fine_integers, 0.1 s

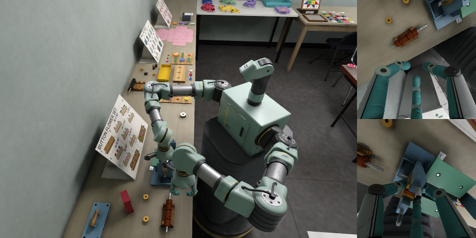R 446 -77 108, -1 1 -100, -53 -85 -1, 12, tips 0 -30 145, 5 4 146, -4 4 145. L 459 143 235, 0 0 -100, -51 -86 0, 32, tips 0 24 146, 21 -12 146, -21 -12 147. Base. Camera 664 505 1056, -32 -64 -70, -89 45 0
44570,-7735,10797,-30116,8649,154,1198,0,-2995,14549,518,353,14564,-437,374,14532,45911,14304,23504,30285,-8272,6,3218,0,2407,14610,2102,-1202,14645,-2069,-1213,14665,0,0,0

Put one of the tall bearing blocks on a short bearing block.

44626,-7797,10752,-30097,8674,147,663,0,-3094,14548,417,354,14564,-338,375,14533,45931,14284,23498,30299,-8278,10,3226,0,2471,14586,2113,-1205,14640,-1999,-1145,14626,5,-8,-2
